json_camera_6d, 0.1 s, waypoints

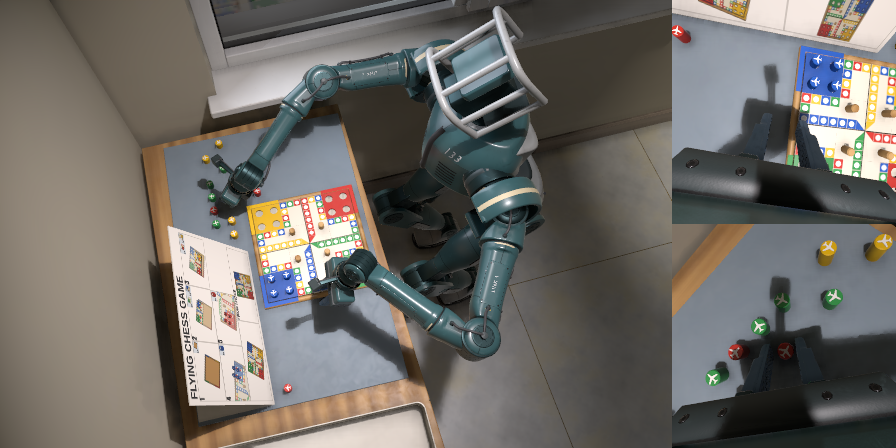R -312 -87 1729, -43 17 89, 40 -84 36, 29. L -31 177 1521, -41 40 82, -13 -91 38, 32. Base. Camera 1576, -2 -40 -92
{"right": {"position": [-0.312, -0.087, 1.729], "rotation": [-0.810, -0.509, -0.293, 0.402, -0.844, 0.355], "gripper": 0.029}, "left": {"position": [-0.031, 0.177, 1.521], "rotation": [-0.902, -0.048, -0.429, -0.134, -0.914, 0.383], "gripper": 0.032}, "base": [0.000, 0.000, 0.000]}

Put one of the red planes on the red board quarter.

{"right": {"position": [-0.312, -0.087, 1.729], "rotation": [-0.808, -0.512, -0.292, 0.406, -0.842, 0.354], "gripper": 0.000}, "left": {"position": [-0.031, 0.177, 1.522], "rotation": [-0.902, -0.048, -0.429, -0.134, -0.914, 0.383], "gripper": 0.029}, "base": [0.000, 0.000, 0.000]}
